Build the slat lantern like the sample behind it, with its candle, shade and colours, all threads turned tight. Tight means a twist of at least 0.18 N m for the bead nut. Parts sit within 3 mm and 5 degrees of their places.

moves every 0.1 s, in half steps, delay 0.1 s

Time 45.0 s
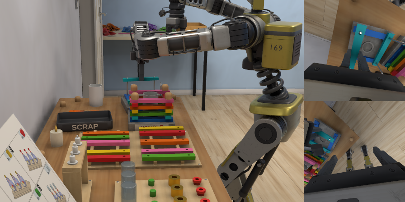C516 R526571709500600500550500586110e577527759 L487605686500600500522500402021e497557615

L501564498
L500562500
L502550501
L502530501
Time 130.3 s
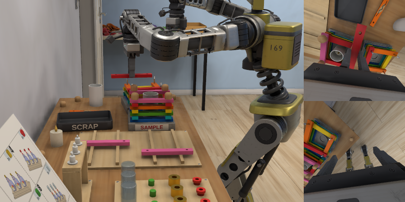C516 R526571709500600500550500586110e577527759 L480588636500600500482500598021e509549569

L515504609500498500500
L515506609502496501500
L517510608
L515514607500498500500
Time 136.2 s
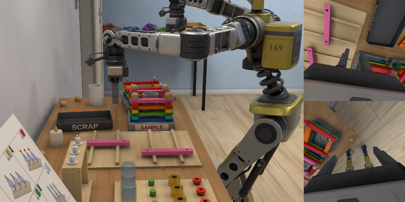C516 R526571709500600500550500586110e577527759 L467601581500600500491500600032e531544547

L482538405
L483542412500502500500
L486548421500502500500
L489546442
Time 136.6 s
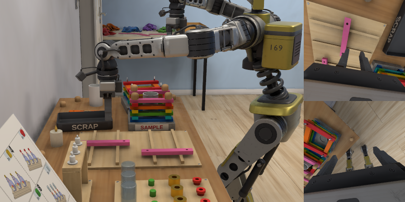C516 R526571709500600500550500586110e577527759 L463610561500600500493500600032e533544546

L493538469
L496524488
hold
hold
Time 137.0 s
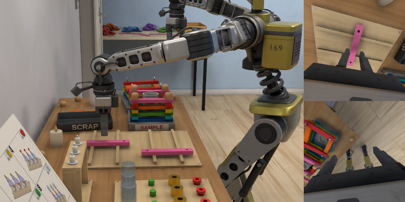C516 R526571709500600500550500586110e577527759 L462617555500600500493500600032e532545547

hold
L500500500
L500502500
L500516500
L500532500500502500500
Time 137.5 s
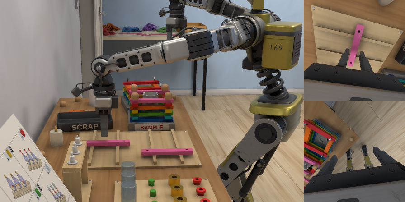C516 R526571709500600500550500586110e577527759 L462617555500600500493500600032e532545547

L502538501
L502534501
L500518500
L500506500
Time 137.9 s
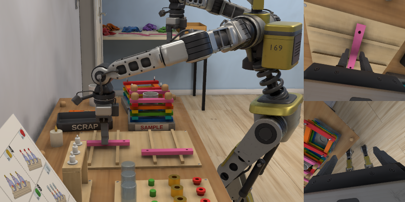C516 R526571709500600500550500586110e577527759 L462625555500600500494500600032e530546548

hold
L500500500500500500468
hold
hold
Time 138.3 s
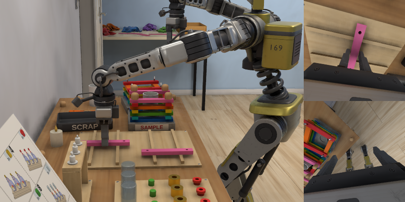C516 R526571709500600500550500586110e577527759 L462625555500600500494500600021e530546548

hold
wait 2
L500474500
L499448502500502500500
L501428509500510500500
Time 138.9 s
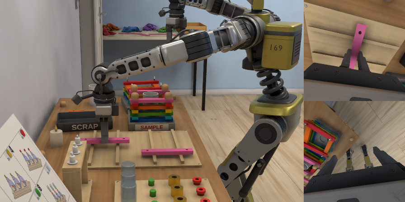C516 R526571709500600500550500586110e577527759 L462620555500600500495500600021e531545547

L503420520500522500500
L505420541501530498500
L507426563501534498500
L510438584500536500500
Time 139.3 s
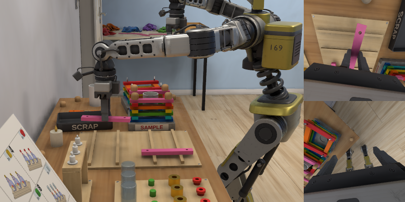C516 R526571709500600500550500586110e577527759 L463605562500600500512500599021e533543546

L512448595500536500500
L511458601500536500500
L512466604501536498500
L514474607501538498500
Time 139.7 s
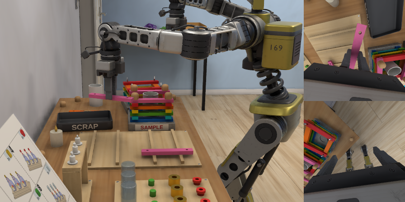C516 R526571709500600500550500586110e577527759 L466594582500600499538501592021e530544548

Re500502500 L511478608500538500500e456508534
L513482608502536501500
L512484610503536499500
L513492608501538498500
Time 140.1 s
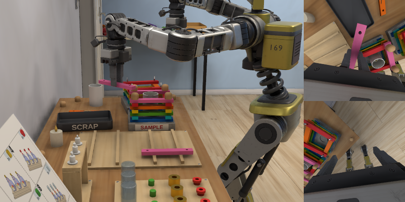C516 R526571709500600500550500586110e576527759 L469589609500600500565500576021e518547558

L512494610500538500500
L514498611500536500500
L514500611500536500500
L513504608502538501500
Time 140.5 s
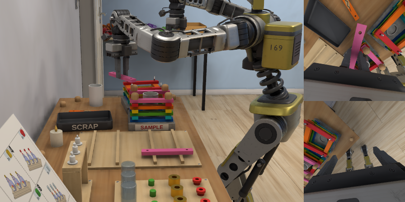C516 R526571709500600500550500586110e576527759 L472588633500600499584500554021e506550573

L512506610502538501500e462506580
L512512610500536500500e466504585
L512518606500534500500e472506588
L511526592502526501500e480512576
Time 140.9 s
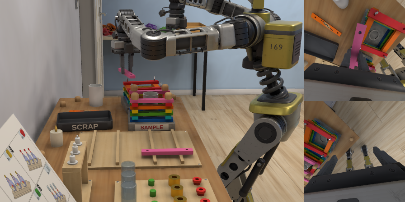C516 R526571709500600500550500586110e576527759 L474590654500600499595500532021e500551587

L509530575502516501500e488510558
L506532543500508500500
L502526516
L499516502
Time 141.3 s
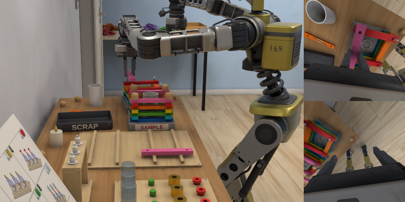C516 R526571709500600500550500586110e577528759 L476597668500600499598500521021e497554600

L500506500
hold
hold
L500508500
L498514499
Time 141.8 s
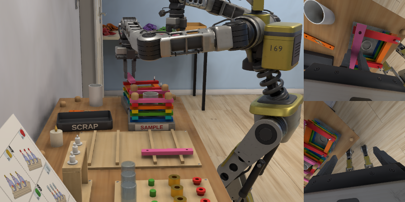C516 R526571709500600500550500586110e577528759 L476598668500600500598500521021e497555600

L498518499
L500518500
L500516500
L500514500
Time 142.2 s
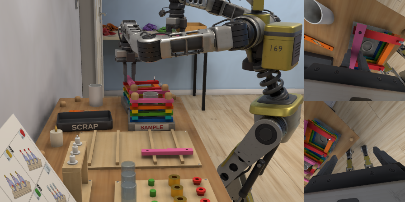C516 R526571709500600500550500586110e577528759 L476602668500600500598500521021e498556600

L501510498
hold
hold
hold
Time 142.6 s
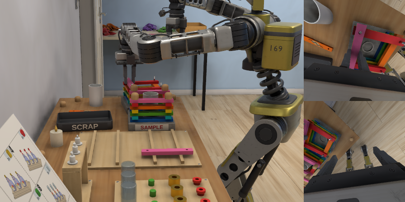C516 R526571709500600500550500586110e577528759 L476603668500600500598500521021e498557600

L500504500
L499508502
hold
L500502500
hold
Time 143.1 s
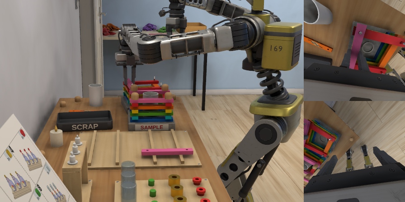C516 R526571709500600500550500586110e577528759 L476604668500600500598500521021e498557600

hold
L500500500501500498511
hold
L500500500500500500500
hold
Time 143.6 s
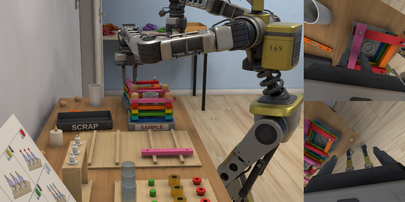C516 R526571709500600500550500586110e577528759 L476604668501600500598499521032e498557600

L500488500
L500468500
L503454493500494500500
L506452481500488500500
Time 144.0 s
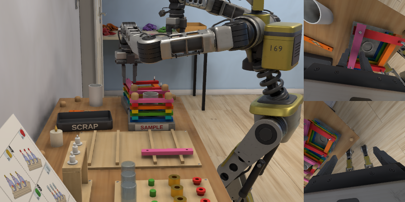C516 R526571709500600500550500586110e577528759 L476601668500600500598500521032e498556600

L509456461500482500500
L518462438500476500500
L524470419500474500500
L526480407500472500500
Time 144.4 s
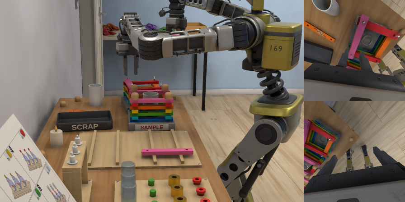C516 R526571709500600500550500586110e577528759 L479591657500600500593500536032e500552587

L527490401498470499500
L527496399499468497500
L527500399501468498500e557480406
L527504399500470500500
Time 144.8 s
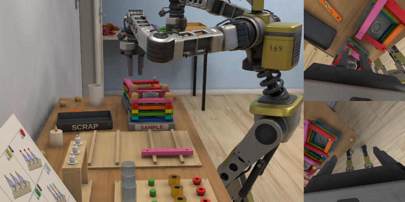C516 R526571709500600500550500586110e577528759 L484589638500600500584500554032e507551572

L527506399500470500500
L527510399498468499500
L527512399498468499500
L527514399501470498500
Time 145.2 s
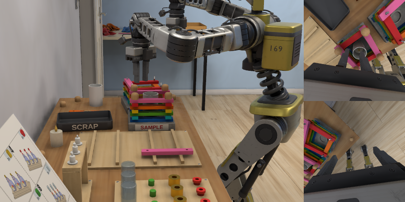C516 R526571709500600500550500586110e577528759 L490590616500600500569500573032e523547553

L527514399501470498500
L527516399498470499500
L527520401498470499500
L527522401500468500500
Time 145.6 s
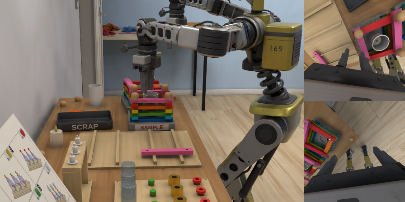C516 R526571709500600500550500586110e577528759 L497594591500600500548500588032e550539539

L527524401500468500500
L527526401500470500500
L526528403500470500500
L528530403498468499500
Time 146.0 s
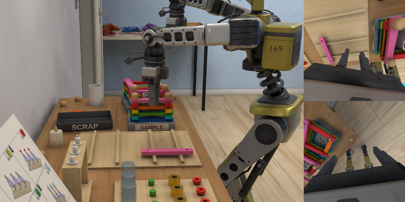C516 R526571709500600500550500586110e577528759 L502599569500600501526499597032e568533537

L527534405498468499500
L524538406499470502500
L524544413499474502500
L522550423498478499500e518510498
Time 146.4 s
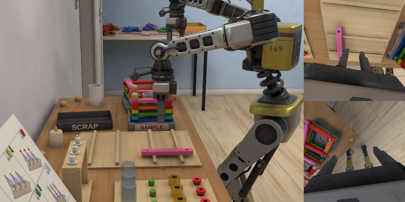C516 R526571709500600500550500586110e577528759 L507606551500600501505499600032e575531537

L514546443498486499500
L506538468
L503524488
L501510496500500500500
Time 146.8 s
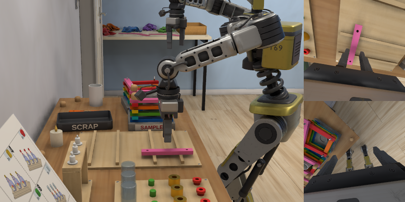C516 R526571709500600500550500586110e577527759 L511616538500600500494500600032e577533537

hold
hold
hold
L499516502
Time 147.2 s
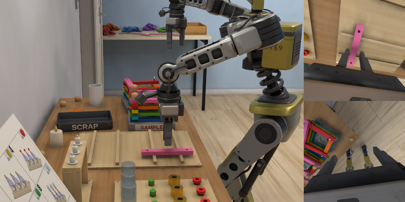C516 R526571709500600500550500586110e577527759 L511617538500600500494500600032e577534537

L499532502
L500538500
L500532500
L500518500
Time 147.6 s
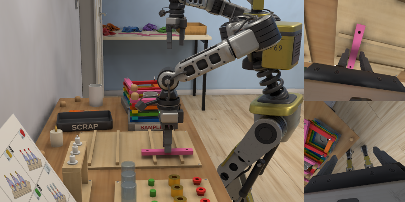C516 R526571709500600500550500586110e577527759 L511624538500600500494500600032e575535536

hold
hold
L500500500500500500468
hold
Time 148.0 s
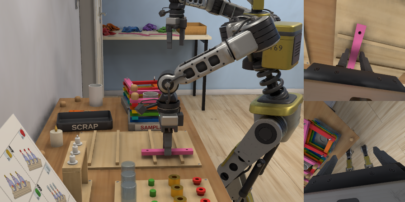C516 R526571709500600500550500586110e577527759 L511625538500600500494500600032e574535536

hold
hold
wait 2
L500476500
L501450503
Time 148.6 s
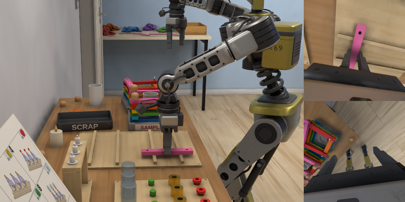C516 R526571709500600500550500586110e577527759 L511623538500600500494500600021e575535536

L501432509500508500500e526486504
L499424519500518500500e522488504
L497426540501524498500e514490503
L496432563501528498500
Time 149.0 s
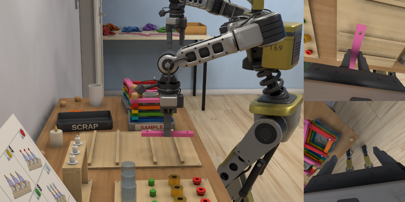C516 R526571709500600500550500586110e576527759 L511608543500600500505500600021e579532537

L495442582500530500500
L497450594500530500500
L496460602500530500500
L495468604500532500500
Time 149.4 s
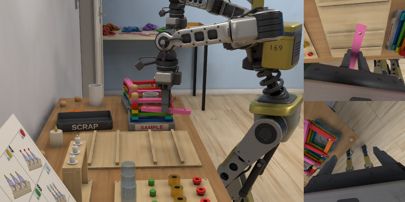C516 R526571709500600500550500586110e576527759 L510596563500600499528501596021e576530537

L495474605503532499500e446514496
L494476607503532499500e433522495
L494480607500532500500
L496484608500530500500
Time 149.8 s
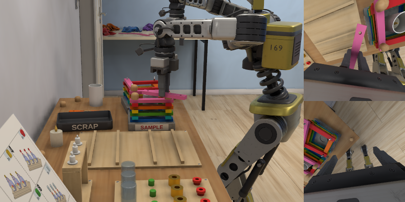C516 R526571709500600500550500586110e576527759 L509591586500600499551501586021e561533537

L496488608503530499500
L495490610503532499500
L493492609500532500500
L493494609500532500500
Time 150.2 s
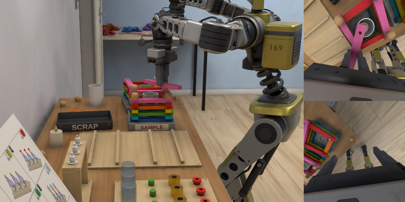C516 R526571709500600500550500586110e576527759 L508588607500600500567500574021e543538541

L495496610500532500500
L495498610502532501500
L495500610502530501500e406538600
L495504610500532500500e419528607
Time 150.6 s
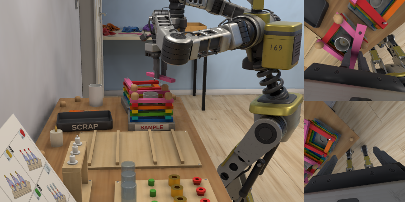C516 R526571709500600500550500586110e576527759 L507588631500600500583500556021e517550558

L496506613500532500500e432514613
L497508611503532499500e448492604
L495512610502532501500e458484600
L495518605502530501500e469494600
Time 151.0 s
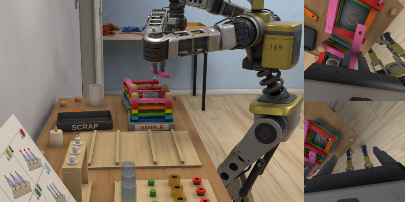C516 R526571709500600500550500586110e576527759 L506589655501600499594500535021e502552582

L495524593502522501500
L496530574502512501500
L497532544
L499528519
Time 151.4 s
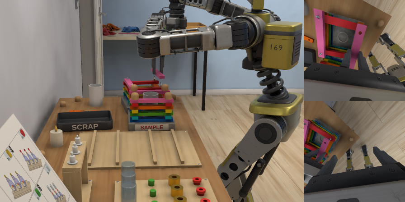C516 R526571709500600500550500586110e576527759 L505596674500600499598500521021e497554604

L500516504
hold
hold
hold
L501508498
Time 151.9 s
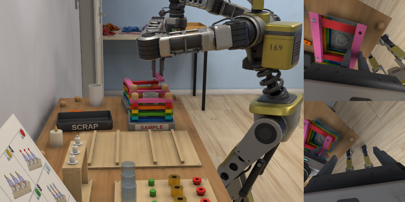C516 R526571709500600500550500586110e577527759 L505598674500600500598500521021e497555604

L500516500
L500518500
L500516500
L500516500
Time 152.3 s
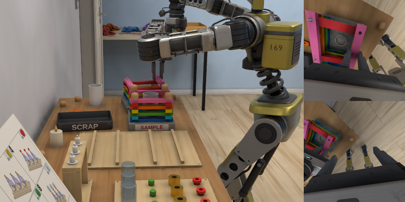C516 R526571709500600500550500586110e577527759 L505601674500600500598500521021e497556603

L500514500
L498510499
hold
L500500500
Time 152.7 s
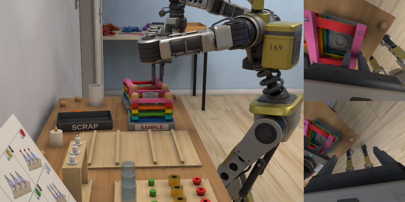C516 R526571709500600500550500586110e577527759 L505603674500600500598500521021e498557603

hold
hold
L500504500
L500508500
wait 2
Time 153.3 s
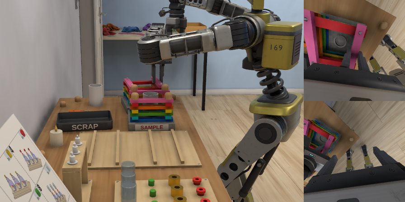C516 R526571709500600500550500586110e577527759 L505604674500600500598500521021e498558603

hold
L500500500498502499511
hold
L500500500500500500500
